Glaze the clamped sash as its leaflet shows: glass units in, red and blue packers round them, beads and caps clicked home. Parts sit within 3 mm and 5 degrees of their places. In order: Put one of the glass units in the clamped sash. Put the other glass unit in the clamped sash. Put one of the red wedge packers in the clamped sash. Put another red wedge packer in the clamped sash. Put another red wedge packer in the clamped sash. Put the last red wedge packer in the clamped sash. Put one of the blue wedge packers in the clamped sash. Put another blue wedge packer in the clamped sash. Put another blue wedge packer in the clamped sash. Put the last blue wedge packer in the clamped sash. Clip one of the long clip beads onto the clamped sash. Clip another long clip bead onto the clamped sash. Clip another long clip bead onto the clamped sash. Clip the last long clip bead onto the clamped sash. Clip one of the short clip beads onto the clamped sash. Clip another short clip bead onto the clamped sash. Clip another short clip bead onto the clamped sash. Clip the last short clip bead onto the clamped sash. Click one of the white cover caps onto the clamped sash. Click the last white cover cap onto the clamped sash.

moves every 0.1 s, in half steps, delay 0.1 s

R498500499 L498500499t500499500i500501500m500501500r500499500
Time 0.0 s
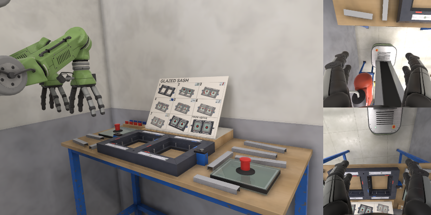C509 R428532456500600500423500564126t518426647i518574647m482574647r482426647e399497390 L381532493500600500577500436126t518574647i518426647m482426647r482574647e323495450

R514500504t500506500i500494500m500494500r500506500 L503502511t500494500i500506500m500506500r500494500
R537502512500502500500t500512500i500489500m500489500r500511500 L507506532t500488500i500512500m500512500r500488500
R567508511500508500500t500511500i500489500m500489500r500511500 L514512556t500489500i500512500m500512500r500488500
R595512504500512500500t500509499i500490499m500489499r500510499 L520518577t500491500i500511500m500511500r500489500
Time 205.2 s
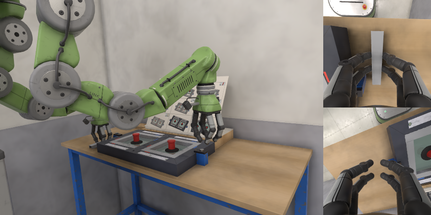C509 R535558432500600500447500585015t518485647i518515646m482515647r482485646e473523396 L419583525500600500424500564019t518517646i518482646m482482646r482517646e380526459

L502436497
L514414492
L531408483
L562438464500500500500
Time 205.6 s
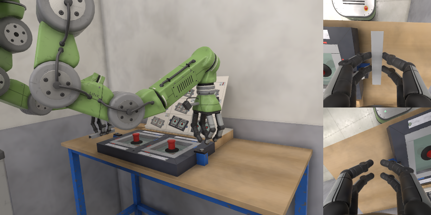C509 R535558432500600500447500585015t518485647i518515646m482515647r482485646e473523396 L422568524500600501424500564019t518517646i518482646m482482646r482517646e381521459

L592476449501500498500
L608496442502500497500
L610500441502500497500
L609498440502500497500
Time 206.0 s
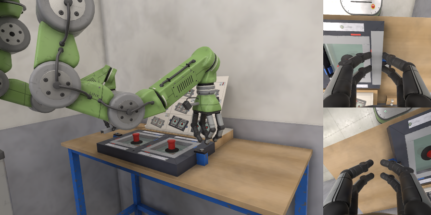C509 R535558432500600500447500585015t518485647i518515646m482515647r482485646e473523396 L441563514501600502424499564019t518517646i518482646m482482646r482517646e386519460

L610498439503500495500
L610498439
L606500441500500496500
L592510449500500496500
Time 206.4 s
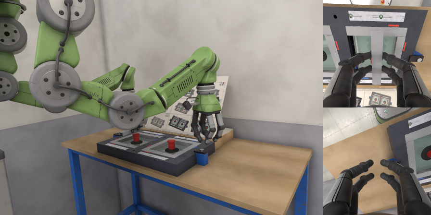C509 R535558432500600500447500585015t518485647i518515646m482515647r482485646e472523396 L465563501502600504424499564019t518517646i518482646m482482646r482517646e398520461

L574522460
L545534475
L518538489
L501524498
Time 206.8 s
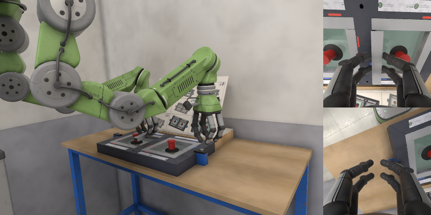C509 R535558432500600500447500585015t518485647i518515646m482515647r482485646e472523396 L479568494503600505423499564019t518517646i518482646m482482646r482517646e408521462

L496508500
hold
hold
L496506502493502489500
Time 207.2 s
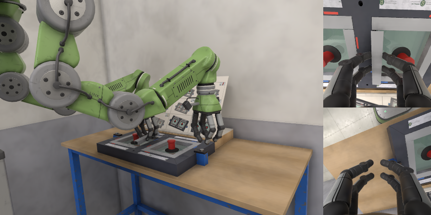C509 R535558432500600500447500585015t518485647i518515646m482515647r482485646e472523396 L479571494504600504423500564019t518517646i518482646m482482646r482517646e407523461

L493514505484502479500
L493514505488500484500
L495508501495500493500
L496502495
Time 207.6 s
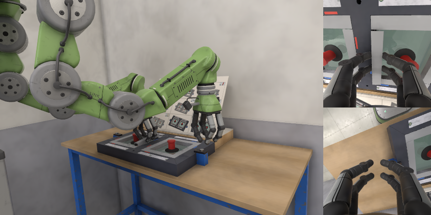C509 R535558432500600500447500585015t518485647i518515646m482515647r482485646e472523396 L479573495514599497425512565019t518517646i518482646m482482646r482517646e403526462

L497502494
L498500496495500504500
L498500499491502508500
L500500500
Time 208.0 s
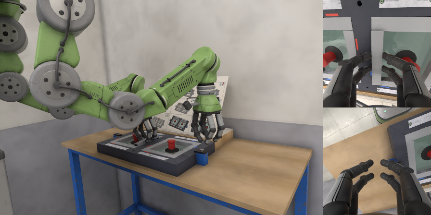C509 R535558432500600500447500585015t518485647i518515646m482515647r482485646e472523396 L479574494512599494425513564019t518517646i518482646m482482646r482517646e403526462

L500500500t500491497i500513495m500514495r500486495
Lt500497499i500505499m500505499r500495499
Lt500501500i500499500m500499500r500501500
Lt500501500i500499500m500499500
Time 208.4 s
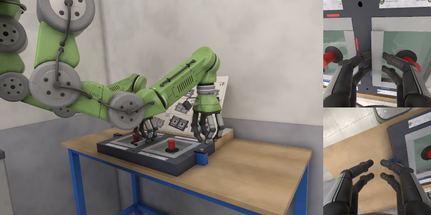C509 R535558432500600500447500585015t518485647i518515646m482515647r482485646e472523396 L479574494511599492425513565020t518518646i518482646m482482646r482518646e405525463

Lt500501500i500498500m500498500r500501500
Lt500502500i500498500m500498500r500502500
L498498499t500503500i500497500m500497500
Li500497500
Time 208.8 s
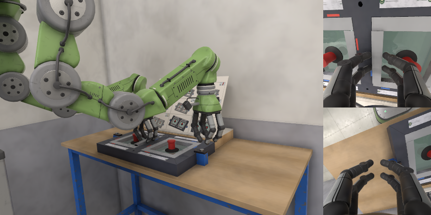C509 R535558432500600500447500585015t518485647i518515646m482515647r482485646e472523396 L479574494511599492425513565025t518520646i518479646m482480646r482520647e405525463

Lr500502500
Lt500501500i500499500m500499500r500502500
L498498499501500503500t500498500i500502500m500502500r500497500
L498490499509500512500t500495500i500504500m500504500r500495500
L501482498517500519500m500504500
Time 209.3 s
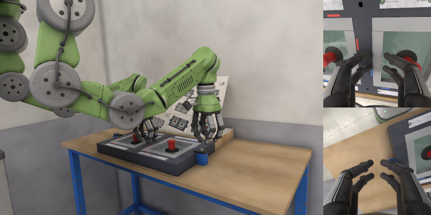C509 R535558432500600500447500585015t518485647i518515646m482515647r482485646e472523396 L479574494510599493425512565029t518522646i518477646m482478646r482522647e405525463

L502484497513500514500t500495500i500504500m500504500r500495500
Lt500495500i500504500m500504500r500495500
Lm500504500r500495500
Lt500495500i500504500m500504500r500495500
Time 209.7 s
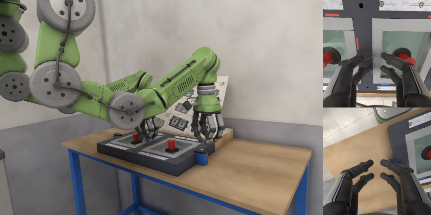C509 R535558432500600500447500585015t518485647i518515646m482515647r482485646e472523396 L479571494500600501424500565017t518515646i518482646m482483646r482515647e409522463

Lt500496500i500504500m500504500r500495500
L498500499t500496500m500504500r500495500
L498500499t500495500i500504500m500505500r500495500
Li500504501m500505500r500495500
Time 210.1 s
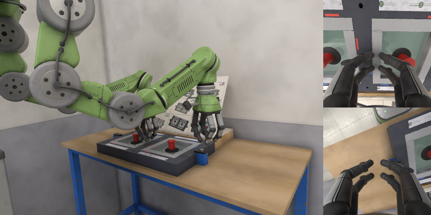C509 R535558432500600500447500585015t518485647i518515646m482515647r482485646e472523396 L479571494500600500424500565008t518510646i518486646m482487646r482510647e410522463

L497500501t500496500m500505500r500496500
L496502500t500497500i500504500m500505500
L496502500i500506500m500505500
L497506501
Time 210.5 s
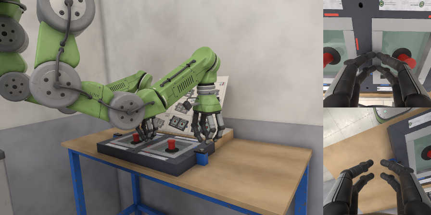C509 R535558432500600500447500585015t518485647i518515646m482515647r482485646e472523396 L479572494500600500424500565000t518505647i518490647m482492647r482506647e409522463

L497510501t500496498i500506497m500506497r500492497
L498512499t500496498i500505497r500493497
L497518501i500505497
L498524499t500496499i500506498m500506498r500492497
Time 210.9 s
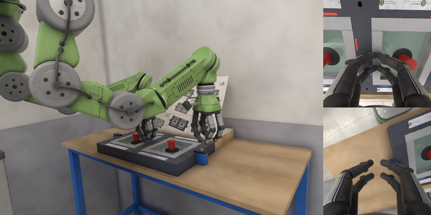C509 R535558432500600500447500585015t518485647i518515646m482515647r482485646e472523396 L479573494501600501424500565000t518504646i518492647m482494647r482506647e409522463

L497528498t500492497i500512495m500512495r500486494
Lt500487494i500519491m500519490r500479490
Lt500486493i500520490m500520489r500478489
L498526499i500520490
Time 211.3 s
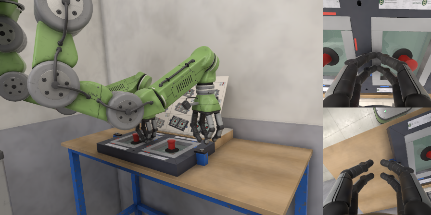C509 R534557432500600500447500585015t518485647i518515646m482515647r482485646e473523396 L479573494501600501424500565000t519504646i518492646m482494646r482505647e410522463

hold
hold
L497514498
L497502498
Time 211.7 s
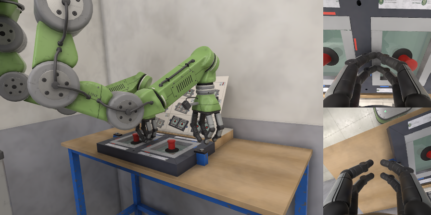C509 R535557432500600500447500585015t518485647i518515646m482515647r482485646e473523396 L479573494501600501424500565000t519503646i518493646m482495646r482505646e410522463

L499492497
L497480501
L494470518
L491468536
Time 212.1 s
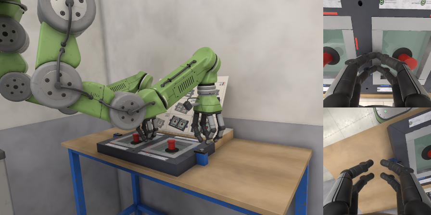C509 R536558432500600500447500585015t518485647i518515646m482515647r482485646e473523396 L480572495500600500424500565000t519503646i518493646m482495646r482505647e410522463

L492468551
L491470555
L494476547
L493480535t500490495i500515493m500515492r500483491
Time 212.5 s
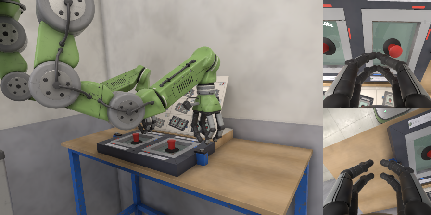C509 R535558432500600500447500585015t518485647i518515646m482515647r482485646e472523396 L478565504500600500424500565000t519503646i518493646m482495646r482505647e411518467

L496486519t500498499i500505498m500505498r500494497
Lt500499499i500504499m500503498r500495498
Li500503499r500496498
Li500504498
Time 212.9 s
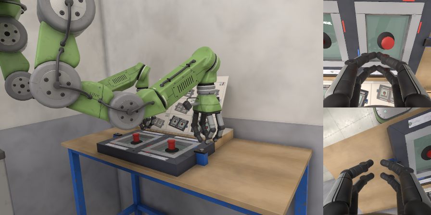C509 R535558432500600500447500585015t518485647i518515646m482515647r482485646e472523396 L477563509500600500424500565000t519504646i518492646m482493647r482505647e412516470

Lt500498499i500503498m500504498r500496498
Lt500508503i500494502m500494502r500506502
Lt500531508i500471507m500471507r500527506
Lt500550506i500455506m500446504r500551505
Lt500556498i500449501m500449500r500555500
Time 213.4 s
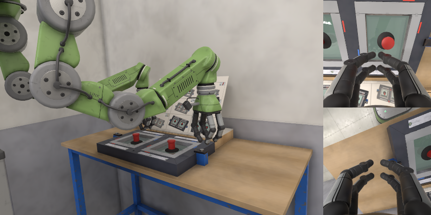C509 R535558432500600500447500585015t518485647i518515646m482515647r482485646e472523396 L477563509500600500424500565015t519515650i518484649m482485649r482513649e412516470

Lt500534495i500457494m500461495r500539496
Lt500522493m500477494r500526493
Li500488495m500488496
hold
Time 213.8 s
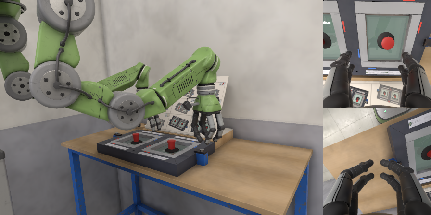C509 R535558432500600500447500585015t518485647i518515646m482515647r482485646e472523396 L477563509500600500424500565124t519569649i518429649m482430649r482567649e412516470

hold
Lm500500499r500501500
Rt500497500i500503500m500503500r500497500 L496500502t500493500i500503500m500503500r500497500
Rt500492500i500508500m500508500r500492500 L486504517t500487500i500509500m500509500r500491500
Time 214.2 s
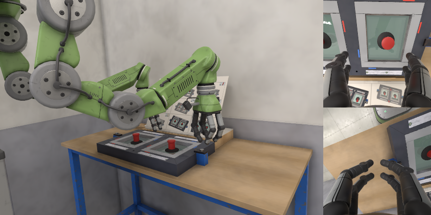C509 R535558432500600500447500585015t518485647i518515646m482515647r482485646e472523396 L477563509500600500424500565126t519575646i518426647m482426647r482575646e412516470

Rt500491500i500509500m500509500r500491500 L474508533500498500500t500487500i500512500m500512500r500488500
Rm500507500 L460514553500494500500t500490500i500511500m500511500r500489500
L449518568500492500500t500494500i500511500m500511500r500489500
L442522580500490500500t500496500i500511500m500511500r500489500
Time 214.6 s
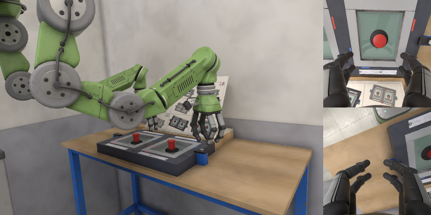C509 R535558432500600500447500585032t518476647i518523646m482523647r482476646e472523396 L473564516500600500423500564107t519560647i518438647m482438647r482562647e410517472

L437524588500488500500t500496500i500511500m500511500r500489500
L435524592500486500500t500495500i500511500m500511500r500489500
L437524588501486498500t500493500i500511496m500511495r500489496
L441522582503490499500t500492500i500511491m500512491r500489492
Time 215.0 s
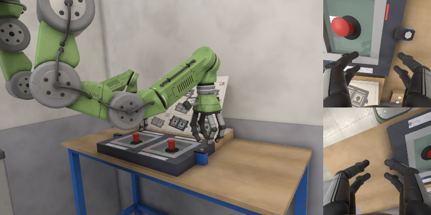C509 R535558432500600500447500585034t518475647i518525646m482525647r482475646e472523396 L460570534500600499418501557088t519554647i518451647m482451647r482549647e406518480

L446520573502492501500t500491500i500512486m500512486r500488487
L457514558502494501500t500491496i500511487m500512488r500488487
L469510542503496499500t500491492i500511492m500511492r500489491
L484504520t500491489i500511497m500510497r500490496
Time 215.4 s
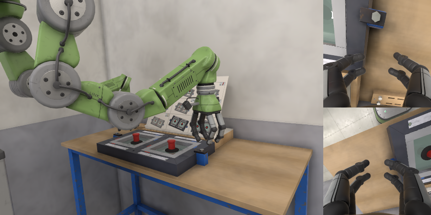C509 R535558432500600500447500585034t518475647i518525646m482525647r482475646e472523396 L448574550500600499414500551061t519543646i518467634m482468634r482533634e403518488

L493500505t500489488i500506499m500506499r500494499
Lt500490492i500505500m500505500r500495500
Lt500492495i500503500m500503500r500496500
Lt500494498
